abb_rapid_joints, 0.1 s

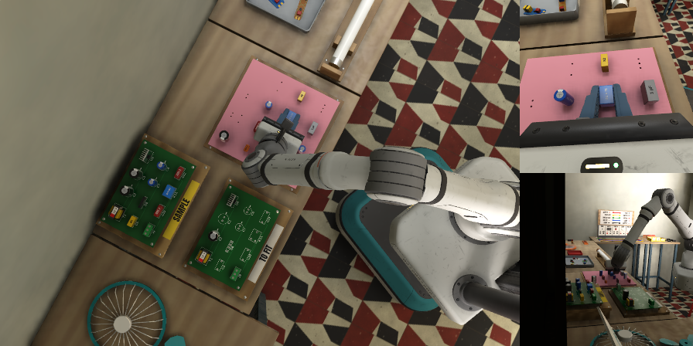R joints -42 47 98 -52 66 -37, 545 225 19, 32 -69 -66, -91 -42 0, 21. Torso joints 446. Camera 373 453 1430, 7 -5 -100, -61 -79 0
MoveAbsJ [-42.4,46.7,98.3,-52.0,66.1,-36.8], vmax, fine, tool0;
g_MoveTo 20.6;
Set_torso [446.0];

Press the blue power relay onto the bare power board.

g_MoveTo 0.0;
